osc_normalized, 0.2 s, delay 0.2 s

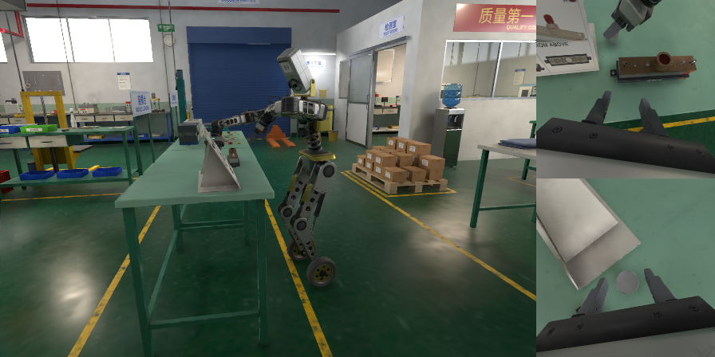R 636 12 70, 29 46 -84, 85 -53 0, 64. L 401 49 154, 51 -26 -82, -45 -89 0, 50. Base. Camera 883 1827 424, -30 -92 -26, -95 31 -2

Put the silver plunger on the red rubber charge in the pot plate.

[0.001, -0.002, -0.051, 0.000, 0.000, 0.000, -0.16, 0.000, 0.000, 0.000, 0.000, 0.000, 0.000, 0.10, 0.000, 0.000, 0.000]
